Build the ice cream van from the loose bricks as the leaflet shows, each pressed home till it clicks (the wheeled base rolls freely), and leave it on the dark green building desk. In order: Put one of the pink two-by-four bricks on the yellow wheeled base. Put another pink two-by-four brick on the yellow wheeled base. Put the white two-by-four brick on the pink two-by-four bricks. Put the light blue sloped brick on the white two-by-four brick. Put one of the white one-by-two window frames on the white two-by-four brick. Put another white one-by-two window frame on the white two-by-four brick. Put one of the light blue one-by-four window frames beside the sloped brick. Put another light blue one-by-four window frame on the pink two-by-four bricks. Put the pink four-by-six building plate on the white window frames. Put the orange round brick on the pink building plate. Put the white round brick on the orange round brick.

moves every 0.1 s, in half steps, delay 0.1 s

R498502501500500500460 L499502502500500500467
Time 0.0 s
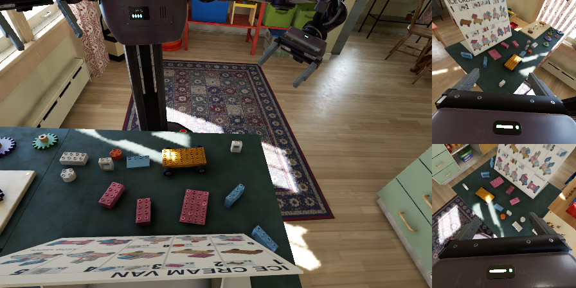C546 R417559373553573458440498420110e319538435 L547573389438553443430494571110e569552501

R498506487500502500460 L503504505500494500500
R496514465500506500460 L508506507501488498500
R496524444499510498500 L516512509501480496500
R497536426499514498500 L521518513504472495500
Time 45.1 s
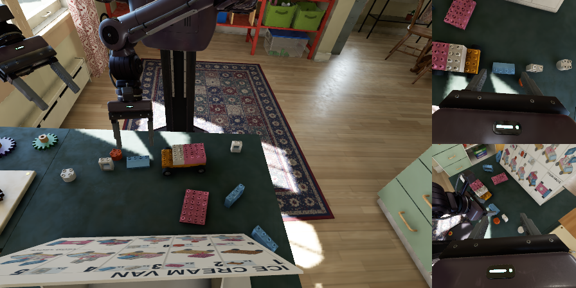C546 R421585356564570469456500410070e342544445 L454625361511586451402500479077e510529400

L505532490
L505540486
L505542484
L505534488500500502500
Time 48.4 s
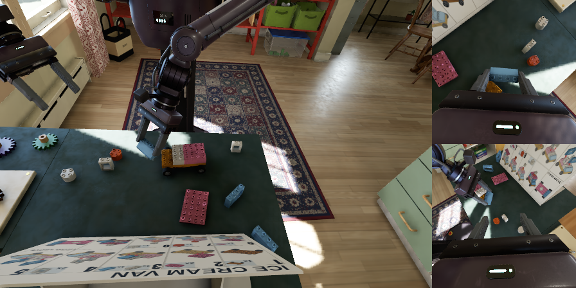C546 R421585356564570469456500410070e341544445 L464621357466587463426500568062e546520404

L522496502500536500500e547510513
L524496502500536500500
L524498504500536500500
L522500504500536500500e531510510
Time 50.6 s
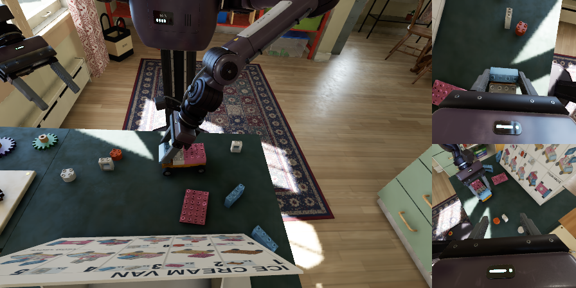C546 R421585356564570469456500410070e341543446 L475625358451587491481500598062e561529407

L508506503
L504506504
L504506504
L504504502
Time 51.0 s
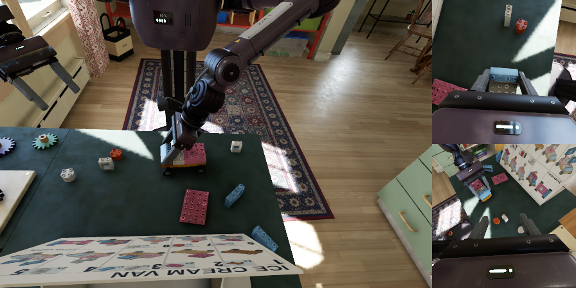C546 R421585356564571469456500410070e341543445 L476626358451587491482500598062e562530407

L502504502
L502504502
L502504502
L502504502
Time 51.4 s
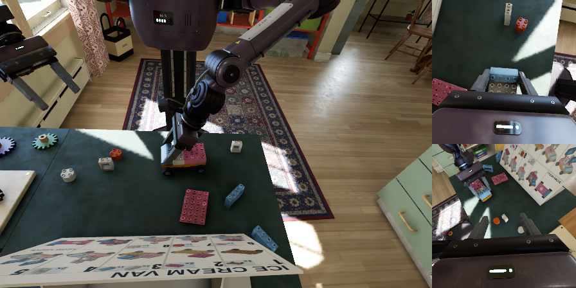C546 R421585356564570469456500410070e341543445 L476627358451587491482500598062e562530407

L500506502
L500508502
L502510502
L504516502e498512496
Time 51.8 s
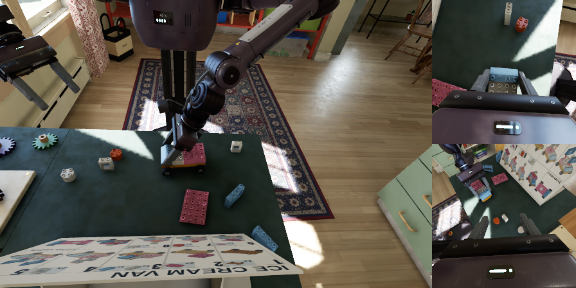C546 R421585356564570469456500410070e341543446 L476628358451587491482500598062e562530406

L504522502502500496500e498516494
L504528504e493518492
L506534504502500494500
L506538504
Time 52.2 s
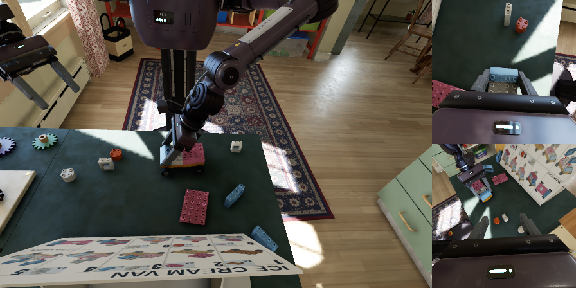C546 R421585357564570469456500410070e342543445 L476628358451587491482500598062e562533406

L508536503
L510534503
L510524503502500496500
L510512503502500498500
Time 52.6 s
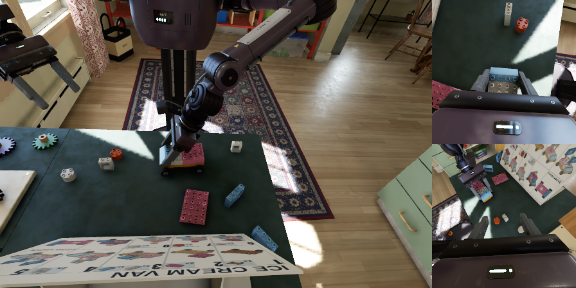C546 R421585357564570469456500410070e342543445 L475629358451587491482500598062e562534406

L508508503
L504504504
hold
L502504502500500500500
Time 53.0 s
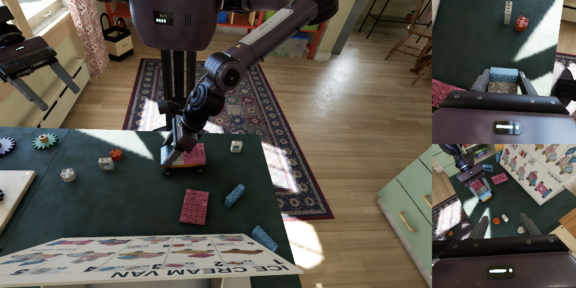C546 R421585356564571469456500410070e342543445 L476629358451587491482500598062e563533406

hold
hold
hold
hold
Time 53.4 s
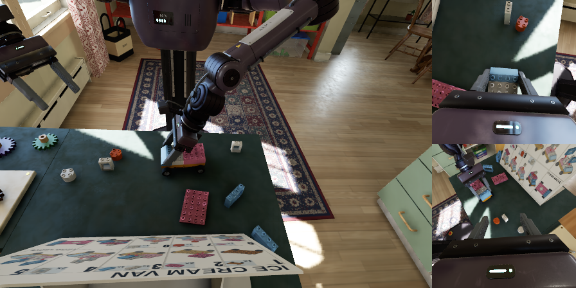C546 R421585356564571469456500410070e341543445 L476629358451587491482500598062e563533406

hold
L502502502
L500502502500500500510
L500502502500500500508
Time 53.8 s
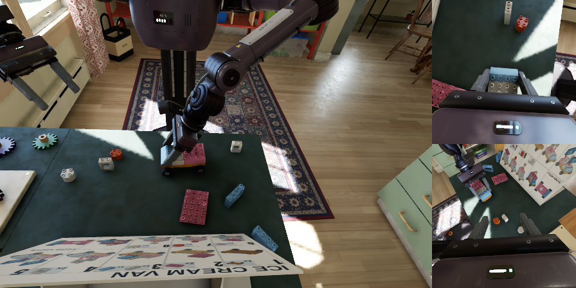C546 R421585356564570469456500410070e341543445 L476629358451587491482500598062e563533406

hold
hold
hold
hold
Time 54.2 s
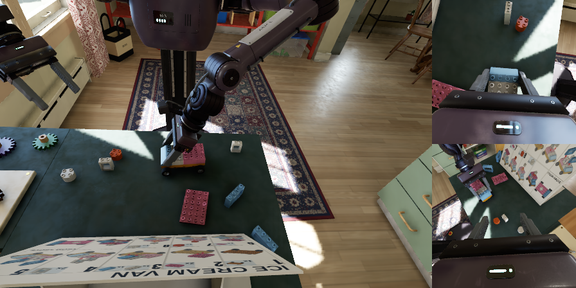C546 R421585356564570469456500410070e341543445 L476629358451587491482500598070e563533406

hold
hold
R508514497500494500460 L506478502
R515530491500486500460 L516456499500498502506
R519548485500478502460 L541452479498492504500
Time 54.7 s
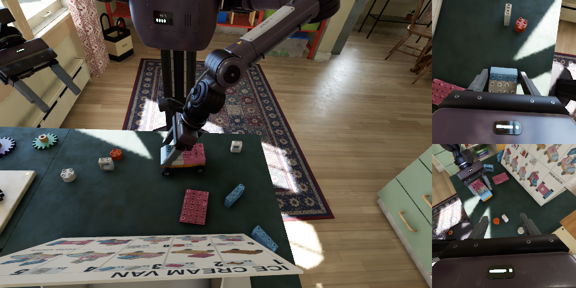C546 R422587356565570471460500409070e342543445 L477625358451587491482500598070e563532407

R521562483498472500500 L563458458499486508500
R523570484498470500460 L576472443499482510500
R521574487500468500474 L582486436499482508500
R519576491500468500500 L584494438497482508500
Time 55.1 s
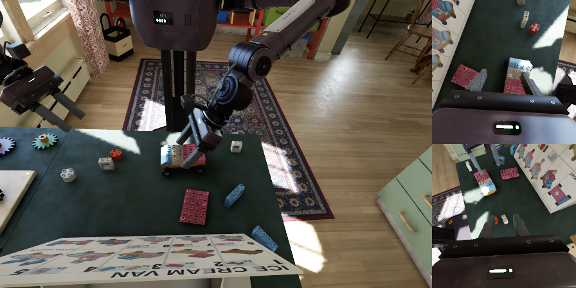C546 R426601352569571486480500402033e346540434 L491617348447584484471500596076e572530413

R518576493500468500500 L586498436497482508500
R518568497498472500500 L588502436497482508500
R518556501498476500500e539498449 L586504436497482508500
R514544505500482502500e531494460 L584506438495482508500
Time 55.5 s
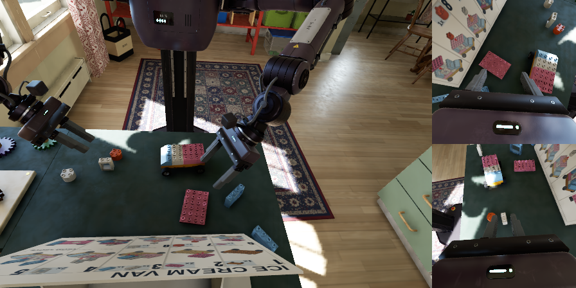C546 R430616350571570503504500400028e353541420 L510617333445580475458499591076e578534417

R510530503500488502500 L586506436495482508500
R506520504500492500500 L586508436495482508500
R504514504500494500500 L582510436494482506500
R502508502 L576514439494482506500
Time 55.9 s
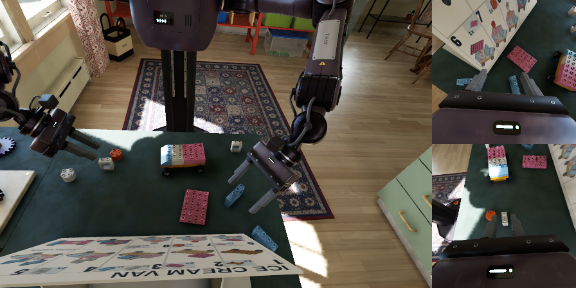C546 R432622350570571509513500401028e358541413 L529618319444575465446500584076e579539417

R500504502 L568514443494484506500
L555514456496486504500
L540512469496490502500
L525512480496494502500
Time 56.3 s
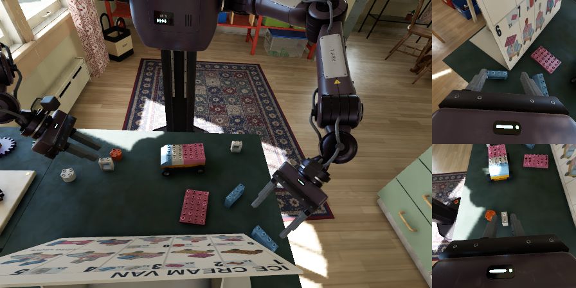C546 R432623350570571510514500401028e359541413 L543621307446572457437499578076e576546414

L511510487498496502500
L504508496
hold
hold
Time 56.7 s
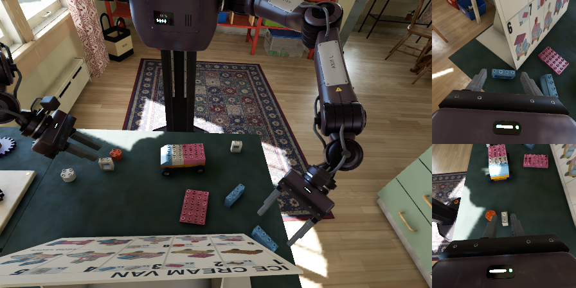C546 R432623350570571510514500401028e359541413 L546623304446571455435499576076e574549412

L500500502
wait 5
L498500504
hold
hold
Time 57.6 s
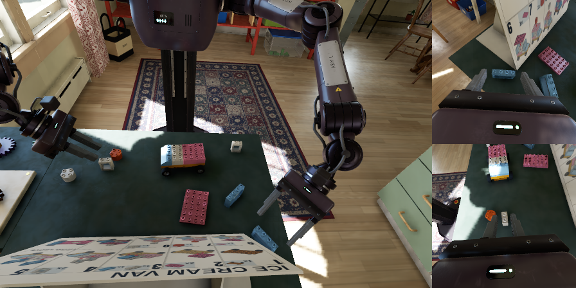C546 R432623350570571510514500401028e359541413 L546623304446571455435499576076e574549412

hold
R504516502
R510530501
R516538503
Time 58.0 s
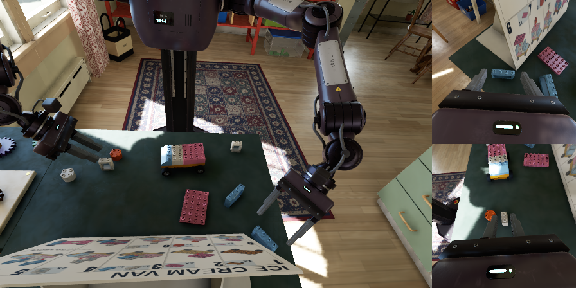C546 R433625350570571510514500401028e359542412 L546623304446571454435499576076e574549412

R518536503
R514530505
R508520503498500500471
R504510502
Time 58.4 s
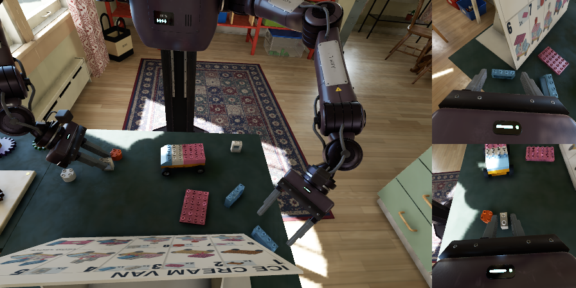C546 R436632351570571510514500401028e361545410 L546623304446571455435499576076e574549412

R502506502
hold
hold
hold
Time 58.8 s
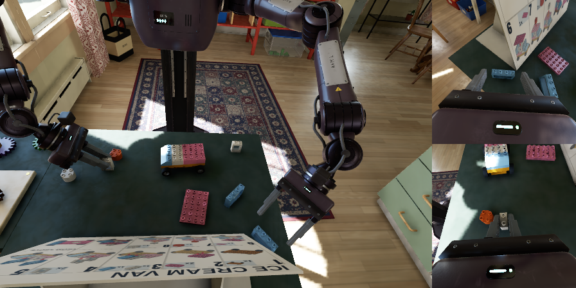C546 R437633351570571510514500401015e362546409 L546623304446571454435499576076e574549412

hold
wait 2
R502480504
R510458505
R539448513500498500500
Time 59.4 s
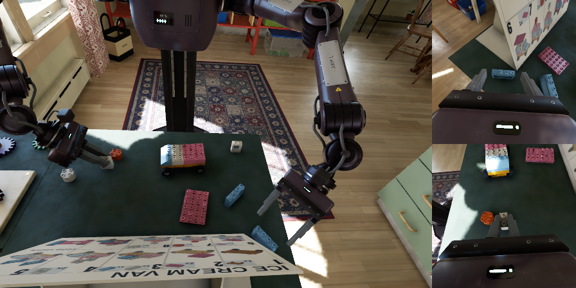C546 R437630351570571509514499401015e361545410 L546623304446571455435499576076e574549412

R568448521
R584456526500498500500
R592466530
R596474531500498498500
